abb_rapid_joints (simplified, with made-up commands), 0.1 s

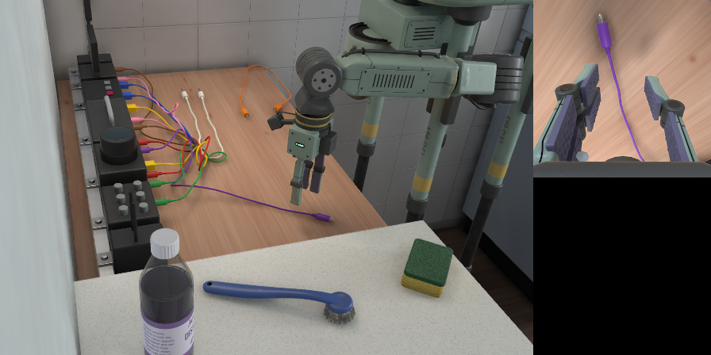R joints -108 110 77 114 -113 -93 -140, 518 306 73, 0 0 -100, 75 66 0, 47. Torso joints 578. Base. Camera 930 1130 714, -31 -77 -56, -94 33 7
MoveAbsJ [-107.5,109.9,77.2,113.8,-113.3,-92.8,-140.5], v10, fine, tool0;
g_MoveTo 47.4;
Set_torso [577.9];
Set_base [0.0,0.0,0.0];

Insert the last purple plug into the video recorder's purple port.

MoveAbsJ [-112.6,110.4,76.8,116.4,-114.0,-92.0,-148.4], v300, fine, tool0;
Set_base [0.1,0.0,0.0];
